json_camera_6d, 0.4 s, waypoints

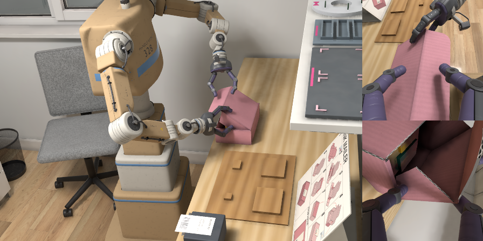R 198 -5 1927, 82 -16 56, -10 -99 -14, 51, tips 0 -33 146, 0 34 147. L 179 -119 1992, 8 96 -28, -97 14 22, 55, tips 0 36 146, 0 -36 146. Base. Camera 1140, -11 -84 -53
{"right": {"position": [0.198, -0.005, 1.927], "rotation": [-0.570, -0.059, 0.820, -0.100, -0.985, -0.141], "gripper": 0.051, "thumb": [0.000, -0.033, 0.146], "index": [0.000, 0.034, 0.147]}, "left": {"position": [0.179, -0.119, 1.992], "rotation": [-0.247, -0.254, -0.935, -0.966, 0.143, 0.216], "gripper": 0.055, "thumb": [0.000, 0.036, 0.146], "index": [0.000, -0.036, 0.146]}, "base": [0.000, 0.000, 0.000]}

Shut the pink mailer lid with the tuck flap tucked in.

{"right": {"position": [0.198, -0.003, 1.929], "rotation": [-0.571, -0.061, 0.819, -0.099, -0.985, -0.142], "gripper": 0.058, "thumb": [0.000, -0.040, 0.147], "index": [0.000, 0.034, 0.146]}, "left": {"position": [0.191, -0.069, 2.000], "rotation": [-0.646, -0.170, -0.744, -0.759, 0.249, 0.602], "gripper": 0.054, "thumb": [0.000, 0.036, 0.146], "index": [0.000, -0.035, 0.146]}, "base": [0.000, 0.000, 0.000]}
